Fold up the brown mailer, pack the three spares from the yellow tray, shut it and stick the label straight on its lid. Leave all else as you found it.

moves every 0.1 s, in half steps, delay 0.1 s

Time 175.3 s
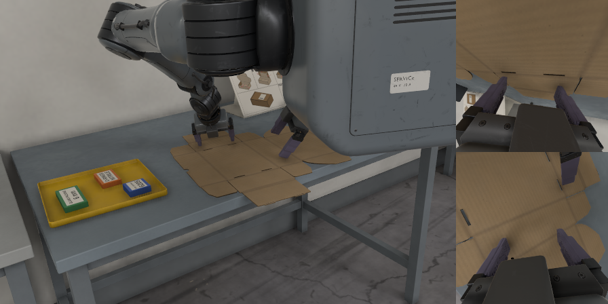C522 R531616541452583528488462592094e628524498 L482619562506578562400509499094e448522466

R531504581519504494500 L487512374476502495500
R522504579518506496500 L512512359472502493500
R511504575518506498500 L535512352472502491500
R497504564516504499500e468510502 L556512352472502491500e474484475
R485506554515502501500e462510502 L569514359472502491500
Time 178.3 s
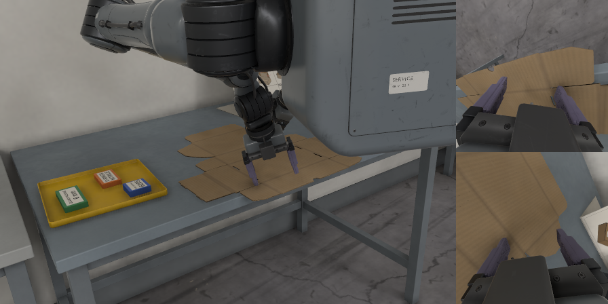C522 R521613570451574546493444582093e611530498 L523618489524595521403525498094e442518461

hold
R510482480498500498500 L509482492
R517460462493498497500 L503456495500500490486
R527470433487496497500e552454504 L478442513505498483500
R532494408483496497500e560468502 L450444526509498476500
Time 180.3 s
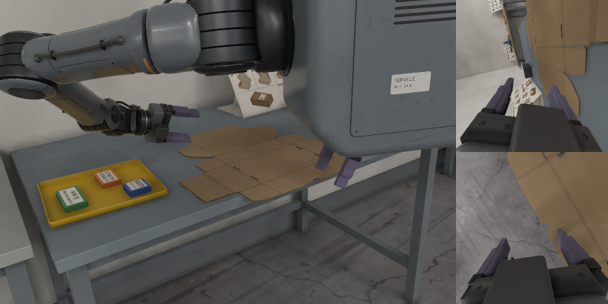C522 R556620483459591490476499597094e652524492 L469593525584525548463591518070e416529421

R496524503e493506504 L450520563512496471500
R501522504 L456520554509496476500
R499522504 L463516540506498480500
R501516504 L478508523504498489500
L494504509501498496500
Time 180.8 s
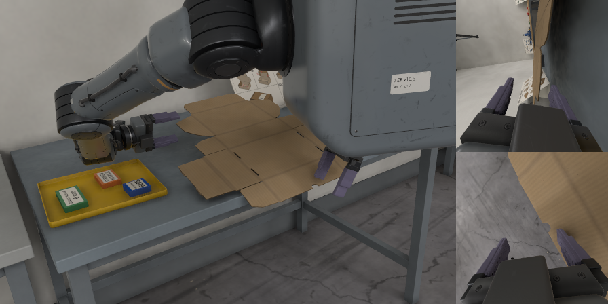C522 R555625484458590491476499597094e650527492 L457598538587502550483595526070e430553435

hold
R500502500
hold
hold
L522480500502500500500
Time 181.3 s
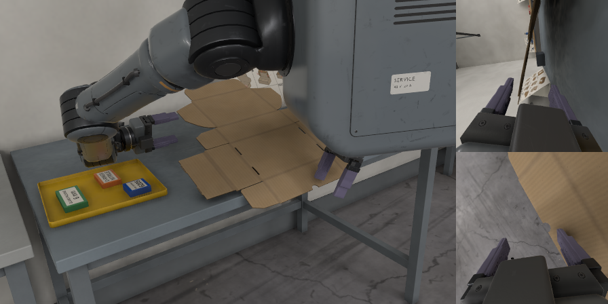C522 R555625484458590491476499597094e650528492 L456598539586501551484595527070e432555436

L545466501504502501500
L553474512
L556488523
L559496529
L557500531500500500470
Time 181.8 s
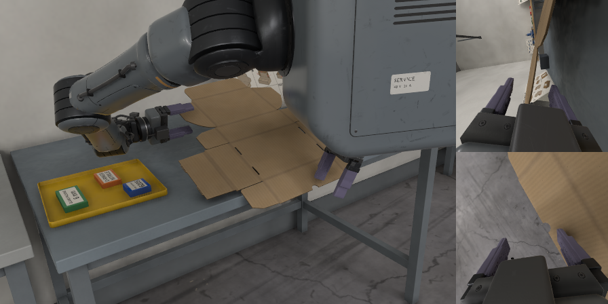C522 R555625484458591491476499597094e650528492 L469592543587500550483594529070e429551436

L555500532
L548500527
L528500515
hold
hold
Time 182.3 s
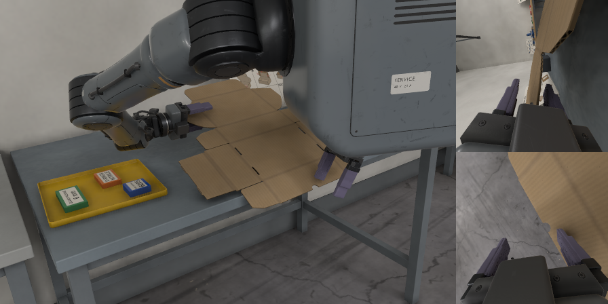C522 R555625484458590491476499597094e650528492 L481592549587500550483594529042e434551442

L498500500500500500460
L500500500
hold
hold
hold
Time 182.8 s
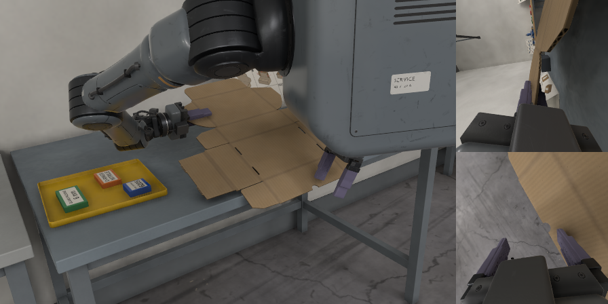C522 R555625484458590491476499597094e650528492 L481592549587500550483594529007e434551442

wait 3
R507474505498500500460
R513448516496498503460
R523450552496490509460
R532466589495484513500
R536472605493482516460e521478492
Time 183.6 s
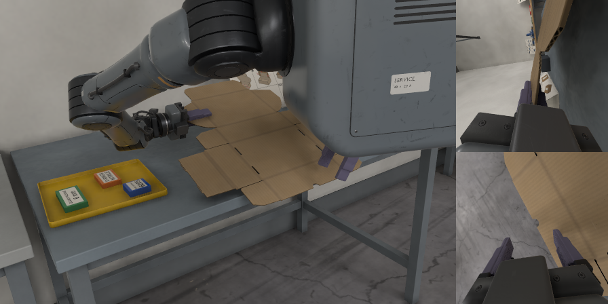C522 R559617492455588486471500596073e655523491 L481593549587500550483594529007e434551442

R536472605493482516465e504476501
R536472605493482516500
R535472603495482515500
R534474597495482515500
R531480590495484513500
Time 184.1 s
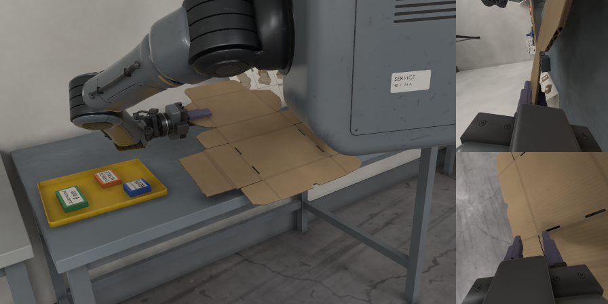C522 R569609521446580472454500589033e656518490 L481592549587500550483594529007e434551442

R516498568496490509500
R503516542499494504500 L500498500502500502500
R498522519 L501492496512498510500
R497520507 L503486493524498516500
R499522504 L503490493528500517500
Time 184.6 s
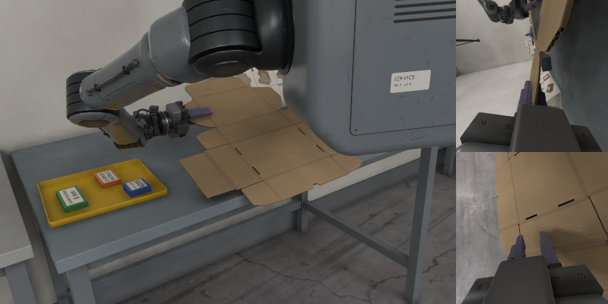C522 R571610534444575466448500585030e644520495 L481591549586501551478591535007e433550442

R497528507 L505500493528500517500
R497532507 L508506490528500519500
R496534503 L511510483531500522500
R496534503 L516514478533500524500
R498536502 L525514470540500525500
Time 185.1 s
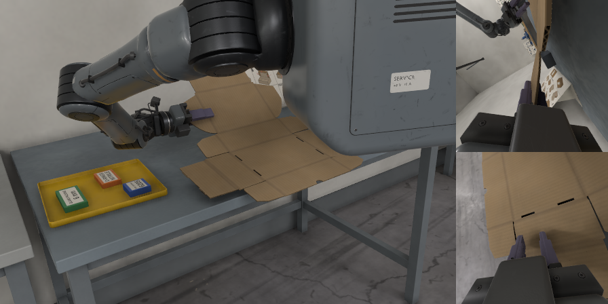C522 R570618536444575466448499585030e640524496 L483592545586504551462573557007e430546441

R500526500 L537486452553500530500
R502516500 L547460431566498535500
L560464412574500542500e459436459
L566476403577502546500e470450463
L566498403575502546500
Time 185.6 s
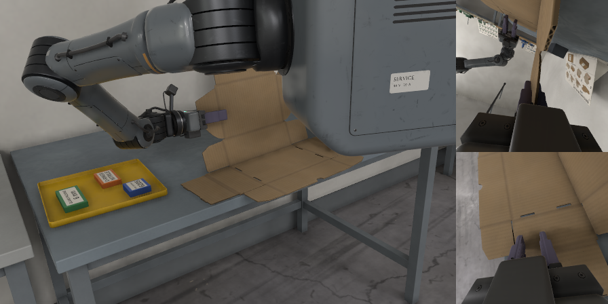C522 R570620536443575465448500585031e638527496 L494587528584506554445513583007e422533433

L564516405572502542500e484508460
L556534413563502536500e490536461
L548548423550504526500e499546476
L533554442534504516500e507544496
L522554457518504507500
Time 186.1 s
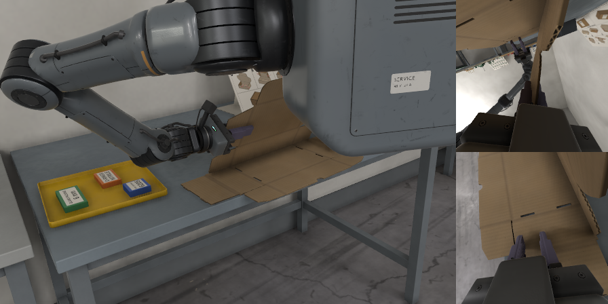C522 R570620536443575465448500585031e638527496 L510592506581506558454446571007e418533423

L514552469509504502500
L511548473504504499500
L508550478500506498500
L503550483498506498500
L498546488
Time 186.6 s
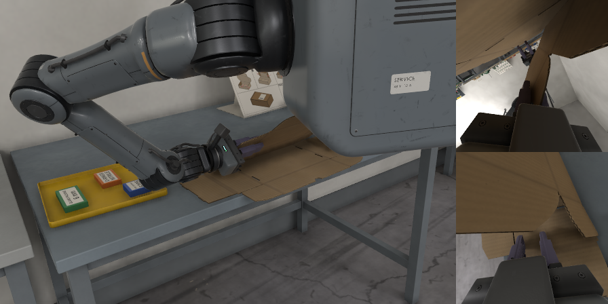C522 R570620537443575466448499585031e638527496 L514600500581503559457435563011e420540424

L494544493493504497500
L494538493
hold
hold
hold
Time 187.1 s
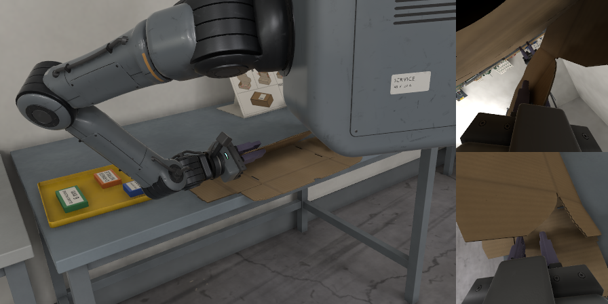C522 R570620537443575466448499585031e638527496 L515603499581501559457433561014e421543425

L493528495
L493526495
L490508502483502495500
L484486509478502494500
L475466526478502492500
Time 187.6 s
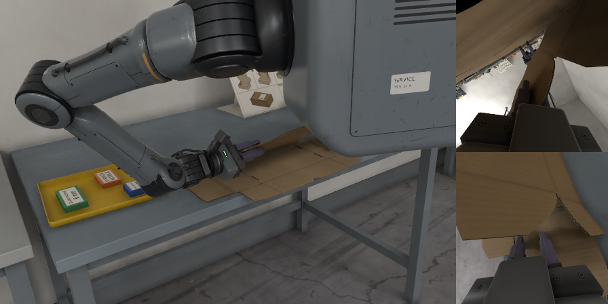C522 R570620537443575466448499585030e638527496 L514601500581502558457436563012e421543425

L469454537473502487500
L455450558452502473500
L438448586430502457500e498472509
L427468603418502449500e510492529
L429490602416500448500e518512539
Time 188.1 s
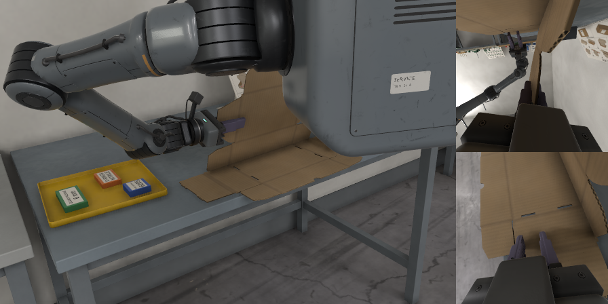C522 R570620537443575466448499585030e638527496 L502587518583504555447478582007e418534424

L454504565442498467500
L482506522477498488500
hold
hold
L498504498498500502529
hold
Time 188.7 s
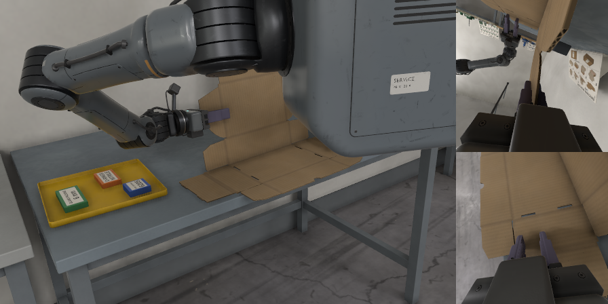C522 R570620537443575466448499585030e638527496 L494586529584504554446517583007e421536430

hold
hold
hold
L500500498498500500500
hold
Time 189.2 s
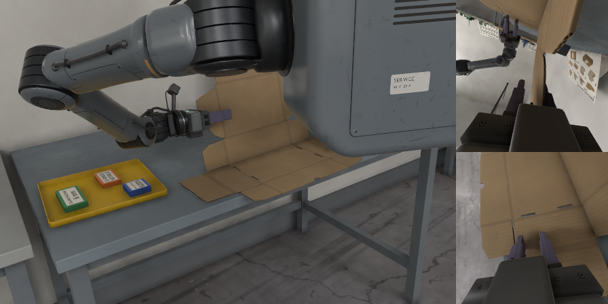C522 R570620537443575466448499585030e638527496 L494587529584505554446517583035e421536429

hold
hold
hold
hold
L502502498
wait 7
L497500495
L473500479
R505512493500502498469 L446498464
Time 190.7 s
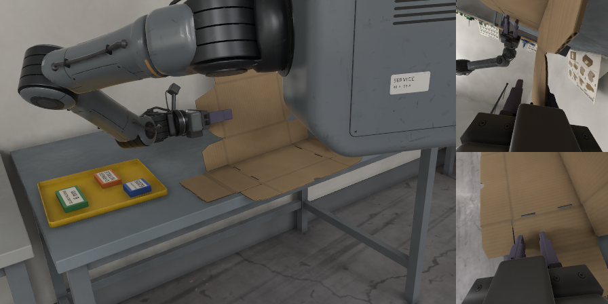C522 R570620537443575466448499585030e638527496 L494587529584505554446517583036e421536429

R502492479500504498500 L430498455
R498474460500510500500e562478483 L429496451500500500497
R483476438501518504500e584490473 L434498446498502502500
R471494420500524508500e589514464 L446498444499502504500
R462504412498528509500e583534455 L488500431496502511500
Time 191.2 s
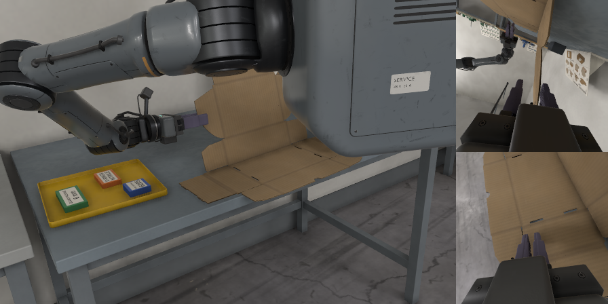C522 R568616529440574470455499589003e650525493 L476586517584506554446517582036e415532415

R461504410498530509500e569536457 L537506419490502520490
R466504411498530509500e559532457 L564512424487502527500
R466504413498528511500e549532459 L572524442486504533500
R466504413498528511500e538534464 L569542486482506540500
R464504415498530509500 L561556528479506547500
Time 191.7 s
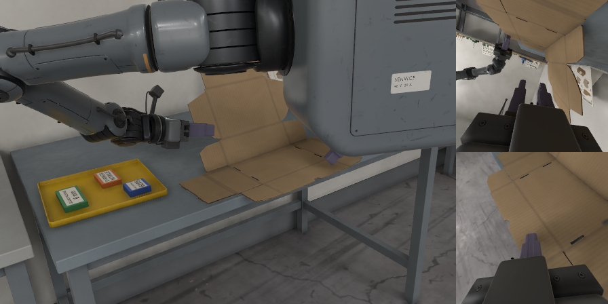C522 R559618504428569488481498598000e668534481 L485589498581528551444513582026e412524399

R465506417500530508500 L557560552478506551500
R467508417500528508500 L556562556478504551500
R469520419498526509500 L556564554478504551500
R473534428497524507500e492556481 L553562550477504550500e570478651
R485550458501514504500e485548489 L546552548483504544500
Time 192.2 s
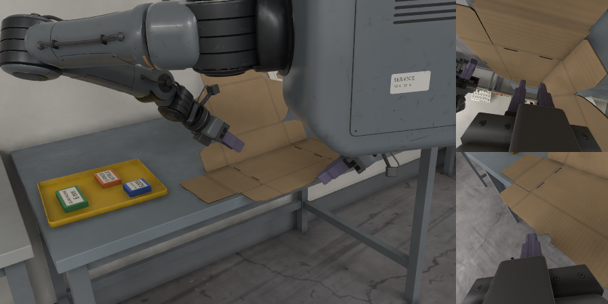C522 R549620480422563507509500600000e673546473 L501605509560571536444505583026e419522430

R496558489 L537540539485502536500
R500540498500500500500 L521522522492500520500
L507508507497500507500
R498502498 L497502496
hold
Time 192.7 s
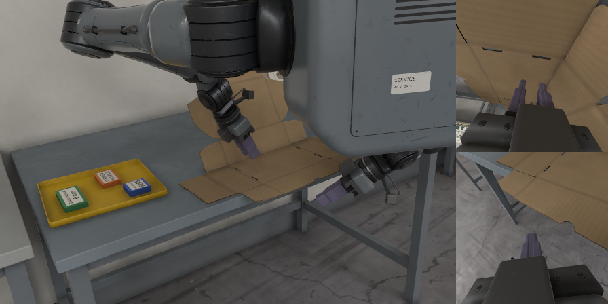C522 R547630474422561512515500599000e670554471 L510614518539588526445500584026e434519453

hold
hold
hold
R500500502 L500502502
hold
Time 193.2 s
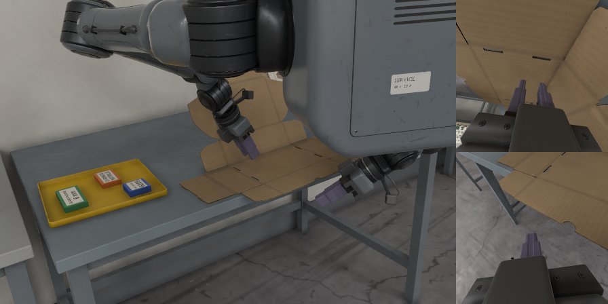C522 R547630474422561512515500599000e670554471 L509614518539588526445500584026e434519453

hold
hold
hold
R491508516500498500500 L498522500500498500500
R481512535500496500500 L496544501500496500500
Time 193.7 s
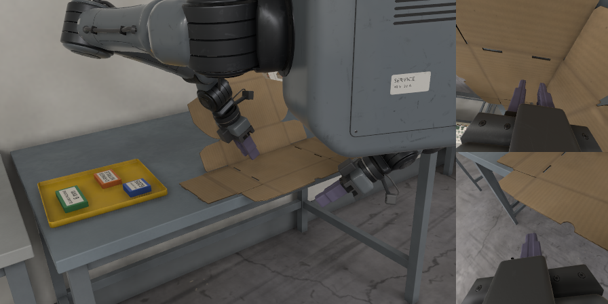C522 R547631475422562512515500599000e670554471 L509615518540588526445500584026e434519453

R475504540 L496542499
R479492535 L498528500
R488476519 L500520500
R499464506
R501456504e508474509
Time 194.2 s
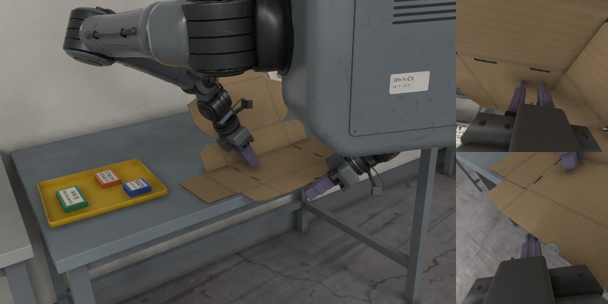C522 R542628483422561511513500599000e665554476 L509621518540588527444500583026e435523454

R498454509e504472511
R491450516e501472514
R484448524 L500520498
R478452533500500498500
R473460540499500496500
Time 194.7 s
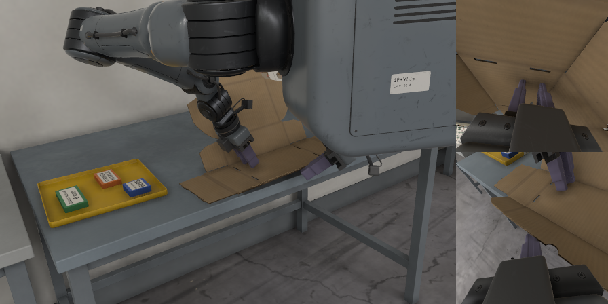C522 R540616487422562510513500599000e666547479 L509621518540588527444500583026e435523454

R470470545498500488500
R471480549498500480500
R469492549497500476500
R471504547497500474500
R476512542497500474500e424470538
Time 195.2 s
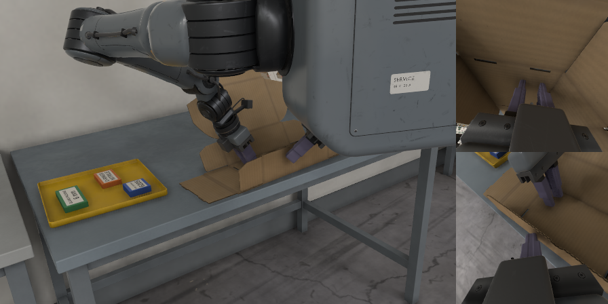C522 R532610498433574508513500599000e653539489 L509621519540588527444500583026e435523454

R479518537498502478500e428478529
R484522530498502480500e437486521
R488520523499500484500e448490515
R495516513498500488500
R498512509498502492500
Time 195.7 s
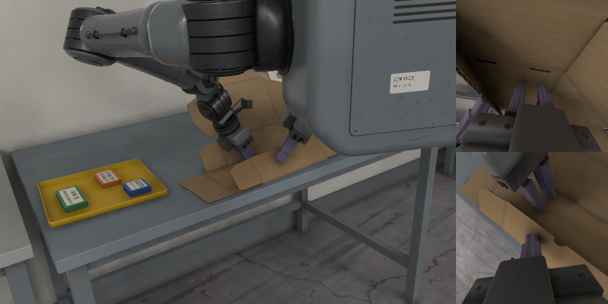C522 R527614506448585506513500599000e635533496 L509621519539588527444500583026e435523454

R497512507
R499508504502500500500
R504500497504500507500
R510490490503500516500
R519482474504500522500
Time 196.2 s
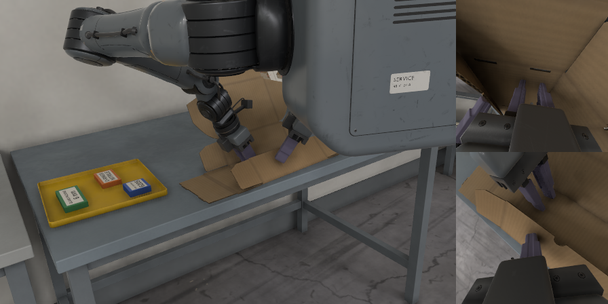C522 R527614505447584507513500599000e635533496 L509621519540588527444500583026e435523454

R528480459504500528500
R532490448504500530500
R534500446504500530500
R529510453503500526500e570534453
R524514467502500520500e548524464
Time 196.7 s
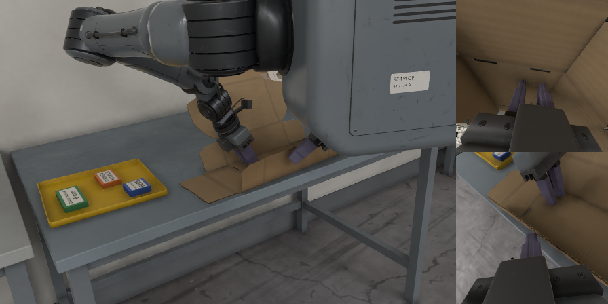C522 R535611494427567510513500599000e657540487 L509621519539588527444500583026e435523454

R512510481502500512500
hold
hold
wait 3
R501502496
hold
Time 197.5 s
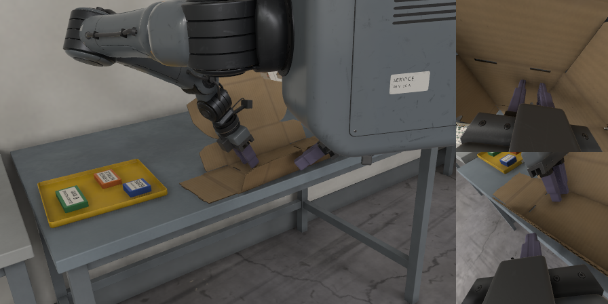C522 R537612491422562510513500599000e663544482 L509621519540588527444500583026e435523454

R503502495
hold
hold
hold
R502496500 L501516496
R502484500e500482500 L501502496e505488505
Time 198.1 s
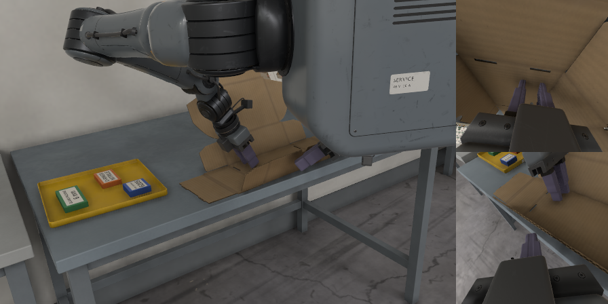C522 R537613490422562510513500599000e663544481 L509621519540588527444500583026e435523454

R502466498e500466500 L501484496e505470505
R500454498e500458500 L502462498e502458502
R498452500e500456500 L500452500e498456498
R498454502e500456500 L498452502e500456498
R500460500e500458500 L500458500e500456500
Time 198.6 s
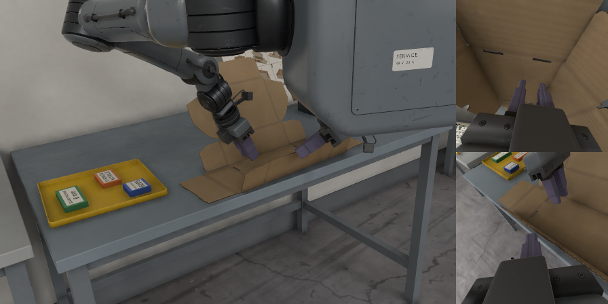C522 R537603490422562510513500599000e664535481 L509613518539588527444500583026e435515454

R500470500e498464500 L500468498e502462502
R500486500e498478500 Le502478502
L500498500
hold
hold
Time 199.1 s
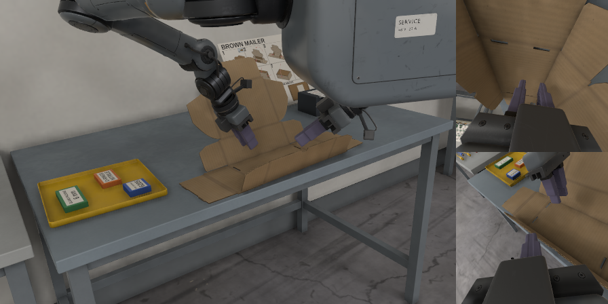C522 R537596490422562510513500599000e663528482 L509607518539588527444500583026e435507454

hold
hold
B500499501
R500500498500502500500 L502500502 B500498503
B501497504
R502500498500502500500 L504500501500502500500 B501496506
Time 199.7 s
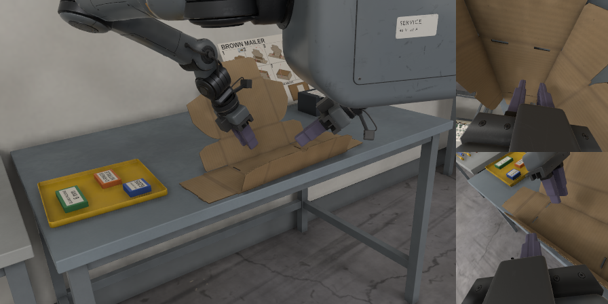C522 R537596490422562511513500599000e663528482 L509607518539588527444500583026e435507454

R502500500500504500500 L504500501500504500500 B501495509
R502500498500504500500 L504500501500504500500 B502494511
R499500496500504500500 L505500503500506500500 B502492512
R500500500500506500500 L505500505500506500500 B502491513
R502500500500506500500 L509500503500506500500 B503490515
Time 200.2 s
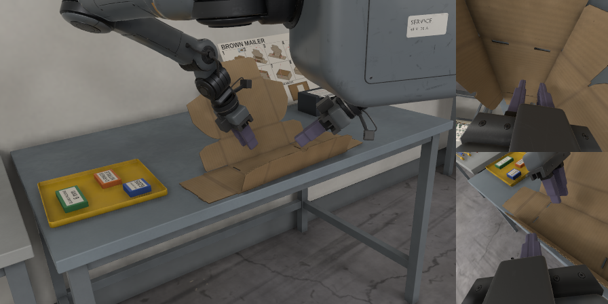C522 R537596490422562510513500599000e664529486 L508607518539588527444500583026e437507452

R501500496500506500500 L509500503500506500500 B503489517
R499500496500508500500 L507500505500508500500 B503488518
R501500496500508500500 L509500505500508500500 B503488519
R502500496500508500500 L510500503500508500500 B503487521
R500500496500508500500 L510500503500508500500 B503486522
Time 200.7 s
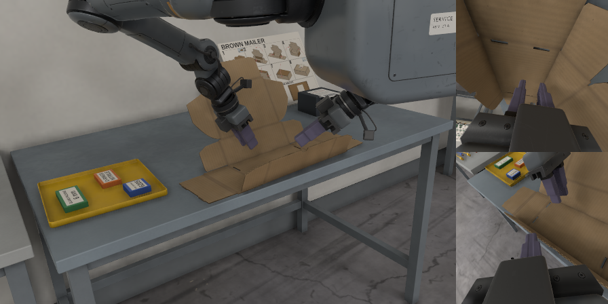C522 R537596490422562510513500599000e664530495 L509607518539588527444500583026e441507449

R500500496500508500500 L510500505500508500500 B504486522
R502500496500510500500 L510500505500510500500 B504486522
R502500496500510500500 L508500506500510500500 B504485523
R502500496500510500500 L510500504500508500500 B504485524
R502500496500508500500 L512500504500508500500 B504485524
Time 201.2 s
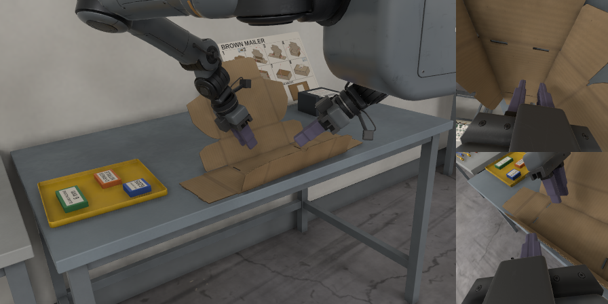C522 R537596490422562510513500599000e662533506 L508607518539588527444500583026e447506444

R500500496500508500500 L510500504500510500500 B504485523
R500500496500510500500 L508500504500510500500 B504485523
R502500496500510500500 L510500504500508500500 B503485522
R502500496500508500500 L510500505500508500500 B503486522
R502500494500508500500 L510500503500508500500 B504487521
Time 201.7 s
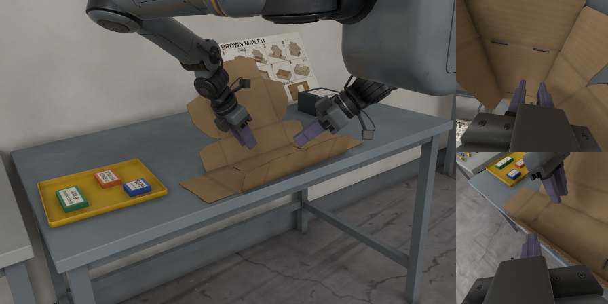C522 R536596490422562510513500599000e659535517 L508607518539588527443500582026e453506441

R498500496500508500500 L508500505500508500500 B504487520
R498500498500508500500 L507500505500508500500 B503488519
R503500496500506500500 L510500503500508500500 B502488518
R501500494500506500500 L508500501500506500500 B502489517
R501500496500506500500 L506500503500506500500 B503490515
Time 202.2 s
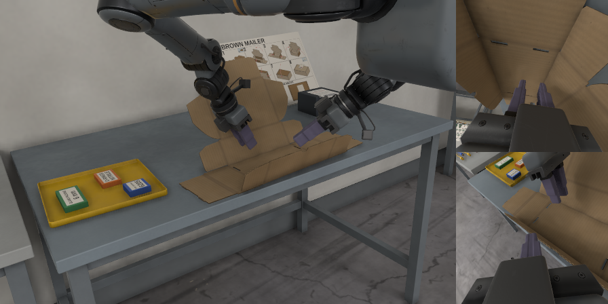C522 R536596490422562510513500599000e656538526 L508607518539588527443500583026e458506438

R498500500500506500500 L504500503 B502492513
L503500505500504500500 B501493512
R500500498500504500500 L504502501500504500500 B500494510
L504502501500504500500 B500494508
R500500500500502500500 L503500503 B500496506
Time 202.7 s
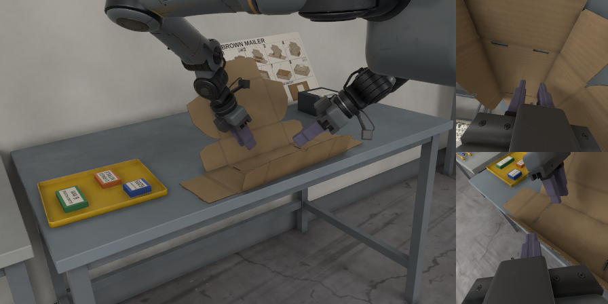C522 R536596490422562510512500599000e653540532 L507607517539588527443500582026e462506436

B500497504
R498500500500502502500
hold
L500500500
hold
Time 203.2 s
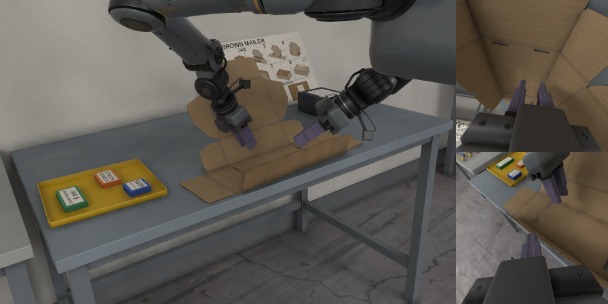C522 R536596489422562510513500599000e653541533 L508607517539588527443500582026e463506436

hold
hold
R512494503 L486484478494490499510
R523490505 L475470457488476497500
R530486505 L474474461483458494500
